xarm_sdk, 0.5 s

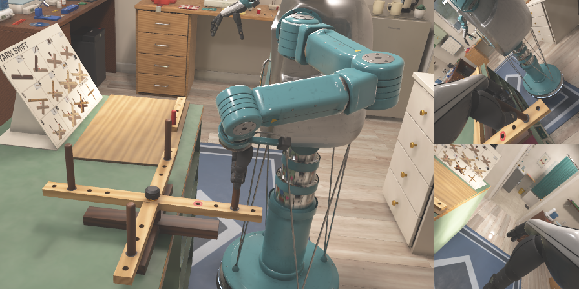R 349 -419 1016, 0 0 -100, 100 0 0, 96, tips 15 -12 123, 21 106 124, 4 106 125. L 150 553 949, -1 2 -100, -13 99 2, 9, tips 15 -35 124, 24 -58 125, 7 -59 125. Base. Camera 75 1348 1436, 14 -88 -46, -98 -19 8
right.set_servo_cartesian([348.5, -418.8, 1016.1, -179.8, 0.1, 90.2])
right.set_gripper_position(850)
right.move_thumb(15.1, -12.0, 123.1)
right.move_index(21.2, 105.7, 124.2)
right.move_middle(4.1, 106.3, 125.3)
left.set_servo_cartesian([149.6, 553.1, 949.4, 178.9, -0.2, -172.3])
left.set_gripper_position(77)
left.move_thumb(14.9, -35.0, 124.1)
left.move_index(23.8, -58.1, 125.4)
left.move_middle(6.8, -59.1, 124.9)
base.move(0.0, 0.0, 0.0)

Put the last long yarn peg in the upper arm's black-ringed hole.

right.set_servo_cartesian([348.6, -418.8, 1016.1, -179.8, 0.0, 90.1])
right.move_thumb(15.0, -12.0, 123.1)
right.move_index(21.2, 105.6, 124.3)
left.set_servo_cartesian([149.4, 552.9, 945.6, 179.0, 0.1, -172.3])
left.set_gripper_position(0)
left.move_thumb(15.2, -42.0, 122.1)
left.move_index(23.0, -54.5, 124.2)
left.move_middle(6.6, -55.4, 123.3)
base.move(0.0, -0.1, 0.0)
